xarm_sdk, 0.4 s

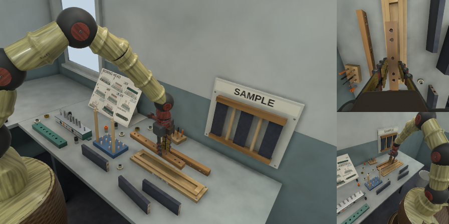R 560 -337 135, 15 1 -99, -96 22 -14, 31. Base. Camera -219 -688 812, 80 35 -48, 44 -89 9
arm.set_servo_cartesian([560.2, -337.5, 135.5, -171.9, 2.4, -102.6])
arm.set_gripper_position(202)
base.move(0.0, 0.0, 0.0)

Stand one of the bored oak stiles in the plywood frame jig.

arm.set_servo_cartesian([538.6, -411.1, 98.6, -170.4, 1.9, -101.5])
arm.set_gripper_position(4)
